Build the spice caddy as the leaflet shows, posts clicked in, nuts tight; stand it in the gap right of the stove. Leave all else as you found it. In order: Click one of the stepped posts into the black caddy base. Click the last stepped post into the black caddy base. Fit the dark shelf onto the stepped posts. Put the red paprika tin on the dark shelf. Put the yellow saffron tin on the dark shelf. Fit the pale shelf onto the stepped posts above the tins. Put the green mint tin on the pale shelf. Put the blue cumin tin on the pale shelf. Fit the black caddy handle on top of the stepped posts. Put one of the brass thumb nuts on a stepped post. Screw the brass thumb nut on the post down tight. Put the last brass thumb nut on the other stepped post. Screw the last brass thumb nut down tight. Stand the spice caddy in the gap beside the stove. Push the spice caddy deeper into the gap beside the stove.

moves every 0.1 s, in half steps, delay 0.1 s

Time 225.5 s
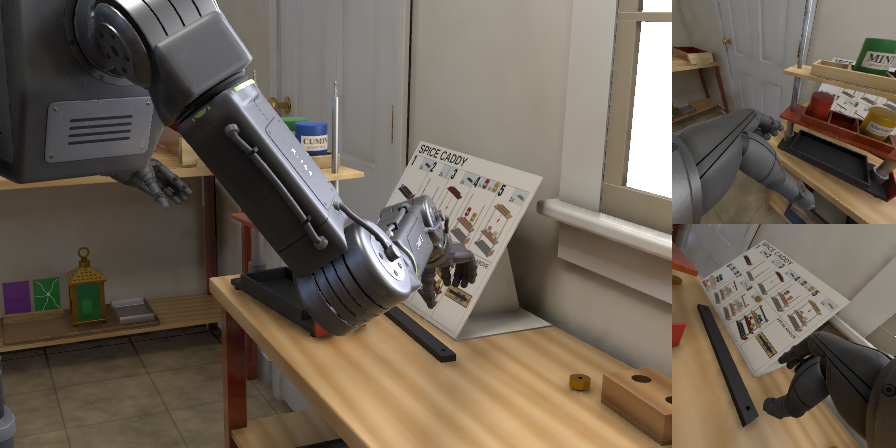C514 R537601560508596527561473575051t512507604i518572608m504571605r489571602l477573592e500565458 L428577608569571486481500402080t513511603i518411604m503410605r490409602l477414587e331504588

R494508526482538518500i500498498
R494518532486536518500
R492532540488536516500i500498499
R492542548492534516500
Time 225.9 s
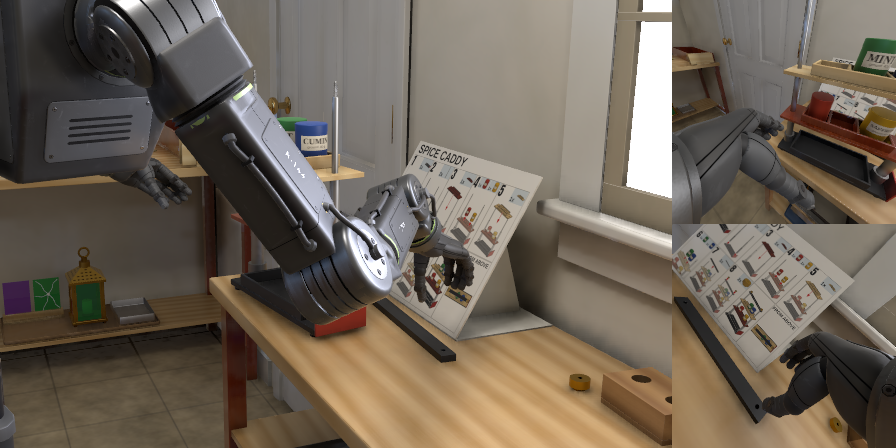C514 R536602564503598518576486563051t512508605i518571606m504571605r489571602l477573592e497565467 L427577608569571486481500402080t513511603i518411604m503410605r490409602l477414587e331504588

R490554558494532514500
R490558562496530514500
R490554552496524510500
R492542536498518508500
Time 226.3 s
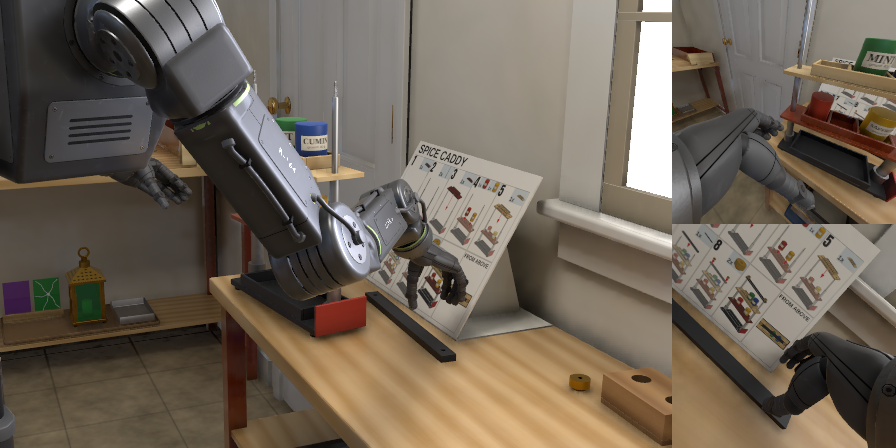C514 R535610573497599514588496548051t512508605i518570605m504571605r489571602l477573592e492564483 L427577608569571486481500402080t513511603i518411604m503410605r490409602l477414587e331504588

R494526518
hold
R500502498500502500500
R500500498
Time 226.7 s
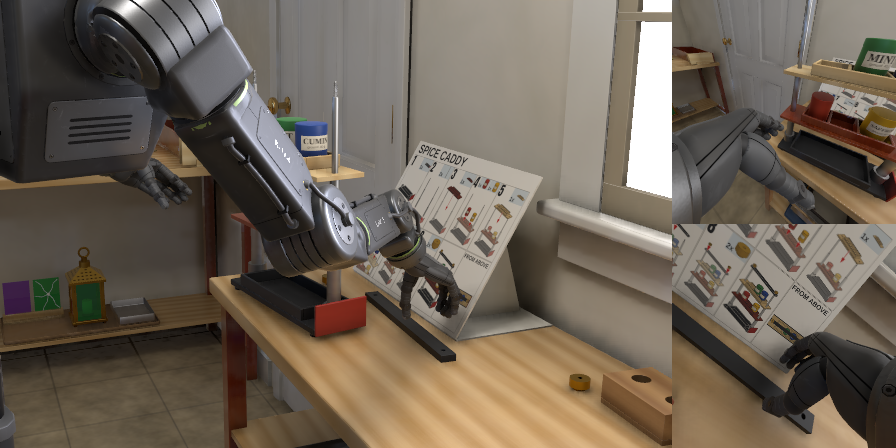C514 R533616578495599513591500541051t512508605i518570605m504571605r489571602l477573592e489561491 L427577608569571486481500402080t513511603i518411604m503410605r490409602l477414587e331504588

hold
hold
hold
hold
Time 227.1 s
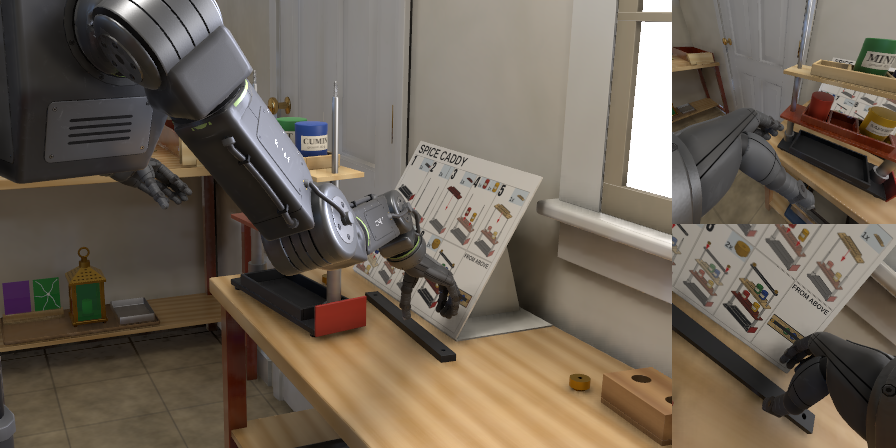C514 R533616578495599513591500541051t512508605i518570605m504571605r489571602l477573592e489561491 L427577608569571486481500402080t513511603i518411604m503410605r490409602l477414587e331504588

hold
R500498496
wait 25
R500516496
R500534494e504492506
R500542494e508490508
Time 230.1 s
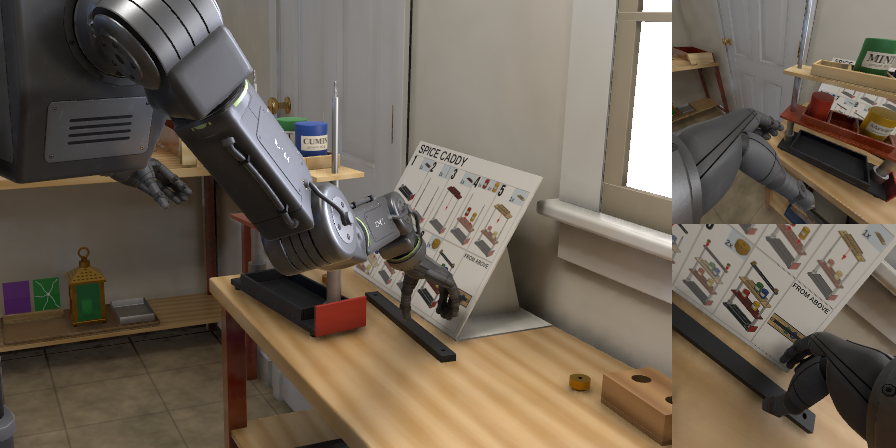C514 R533618578495599513591500540051t512508605i518570605m504571605r489571602l477573592e489561491 L427577608569571486481500402080t513511603i518411604m503410605r490409602l477414587e331504588

R500538494e508488510
R500532496e506490512
R500526496e504490512
hold
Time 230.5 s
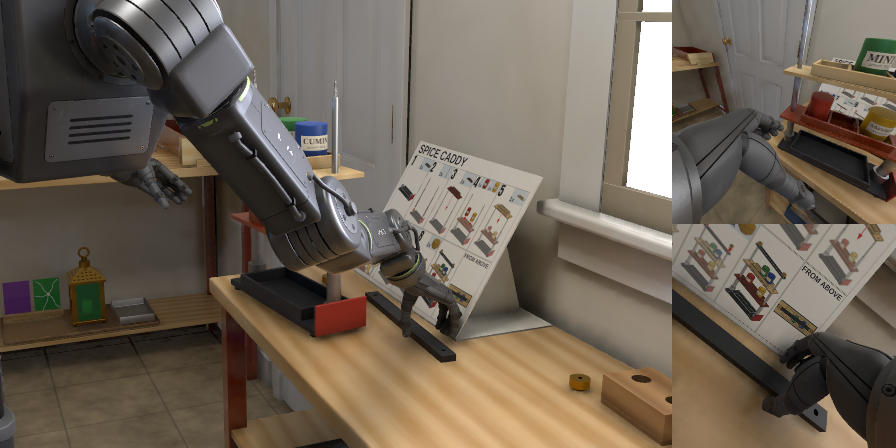C514 R533624577495599512591500541051t512508605i518570605m504571605r489571602l477573592e490559493 L428577608569571486481500402080t513511603i518411604m503410605r490409602l477414587e331504588

R500508496
hold
hold
hold
hold
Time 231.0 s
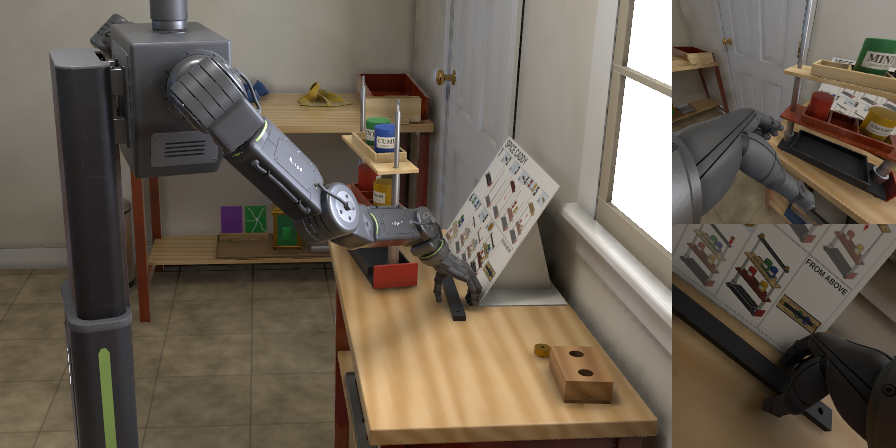C519 R563697698499599514600500508051t512508605i518570605m504571605r489571602l477573592e495630633 L473648761561571464450500414080t513511603i518411604m503410605r490409602l477414587e375576774

hold
Rt500502500i500498500m500498500r500498500l500497500
Rt500508500i500492500m500492500r500492500l500492500
Rt500512500i500488500m500488500r500488500l500488500
Rt500511500i500488500m500488500r500488500l500488500
Rt500510500i500495500m500495500r500495500l500495500
Rt500503500i500495500m500495500r500495500l500496500
